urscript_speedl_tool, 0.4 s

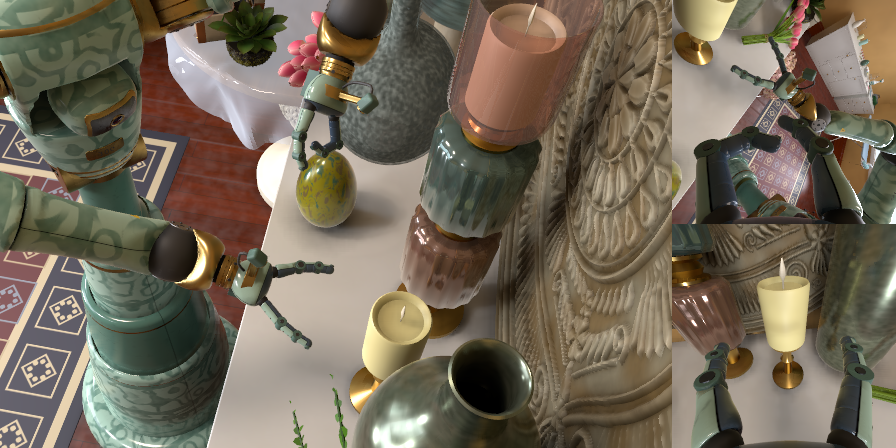R 21 701 384, 95 21 -24, -25 -1 -97, 83, tips 0 -50 96, 0 50 97. L 3 589 501, -29 64 -71, -70 -65 -30, 0, tips 0 0 96, 0 -7 72. Camera 902, 5 81 58, 100 -6 0

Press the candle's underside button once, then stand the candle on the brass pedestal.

speedl(in_tool([0.001, 0.000, -0.016, 0.00, 0.00, 0.00]), a=5) # right
rq_move(0) # right
set_thumb([0.000, 0.000, 0.000]) # right
set_index([0.000, 0.000, 0.000]) # right
speedl(in_tool([0.001, -0.001, 0.000, 0.00, 0.00, 0.00]), a=5) # left
rq_move(255) # left
set_thumb([0.000, 0.000, 0.000]) # left
set_index([0.000, 0.000, 0.000]) # left
